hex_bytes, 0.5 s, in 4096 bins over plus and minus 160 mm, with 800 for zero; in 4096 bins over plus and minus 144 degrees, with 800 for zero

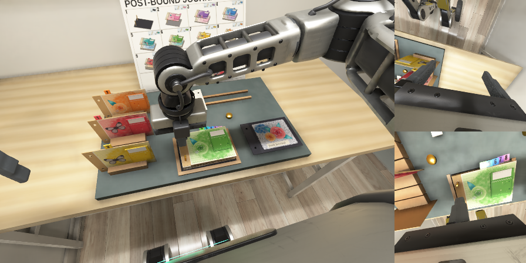R -39 385 246, 0 100 0, 98 0 21, 0. L -324 252 87, 0 100 0, -96 0 -26, 110. Base. Head -15 54. Camera 1251, 0 81 58, 100 0 0

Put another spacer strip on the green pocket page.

A1487774A800800800BED800800800800800800000800800800800800
